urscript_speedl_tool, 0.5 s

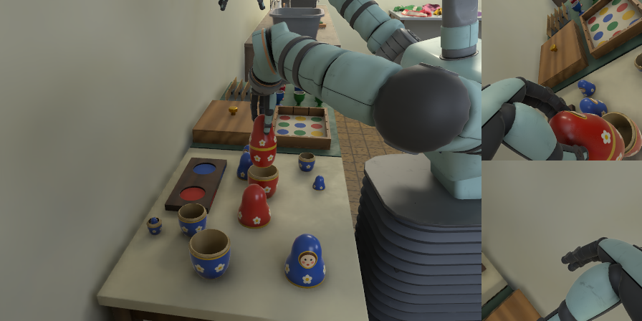R 3 103 980, 0 100 0, -100 0 1, 81, tips 13 -10 103, 18 89 104, 3 90 105. L 43 309 707, 0 100 -1, 26 -1 -97, 36, tips 13 -13 105, 20 -62 105, 5 -61 105. Base. Camera 508, -1 49 87, 100 1 0

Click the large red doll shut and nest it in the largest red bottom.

speedl(in_tool([-0.001, 0.000, 0.000, 0.00, 0.00, 0.00]), a=5) # right
rq_move(0) # right
set_thumb([0.000, 0.000, 0.000]) # right
set_index([0.000, 0.000, 0.000]) # right
set_middle([0.000, 0.000, 0.000]) # right
speedl(in_tool([0.023, -0.051, 0.048, 0.00, 0.00, 0.00]), a=5) # left
rq_move(189) # left
set_thumb([0.000, 0.000, 0.000]) # left
set_index([0.000, 0.000, 0.000]) # left
set_middle([0.000, 0.000, 0.000]) # left
set_base([0.000, 0.000, 0.000])
